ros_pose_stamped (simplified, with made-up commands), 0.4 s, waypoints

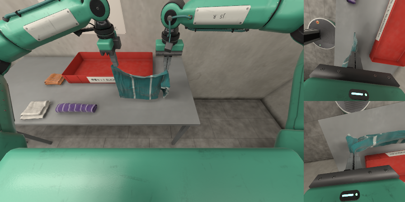R 559 -72 307, 0 0 -100, 0 100 0, 3. L 550 173 333, 1 1 -100, 100 1 1, 1. Base. Head 0 55. Camera 128 1 627, 57 0 -82, 0 -100 0
right_pose: {position: {x: 0.5586, y: -0.0715, z: 0.3072}, orientation: {x: 0.002, y: -1.000, z: 0.001, w: 0.001}}
right_gripper: {position: 0.0026}
left_pose: {position: {x: 0.5500, y: 0.1727, z: 0.3329}, orientation: {x: 0.705, y: 0.710, z: 0.005, w: 0.001}}
left_gripper: {position: 0.0005}
base: {forward: 0.0000, left: 0.0000, turn_left: 0.000}
head: {pan: 0.000, tilt: 0.960}

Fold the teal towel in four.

right_pose: {position: {x: 0.4917, y: -0.0874, z: 0.2993}, orientation: {x: 0.002, y: -1.000, z: 0.001, w: 0.004}}
right_gripper: {position: 0.0036}
left_pose: {position: {x: 0.4812, y: 0.1608, z: 0.3243}, orientation: {x: 0.705, y: 0.709, z: 0.004, w: -0.001}}
left_gripper: {position: 0.0000}
base: {forward: 0.0000, left: -0.0001, turn_left: 0.000}
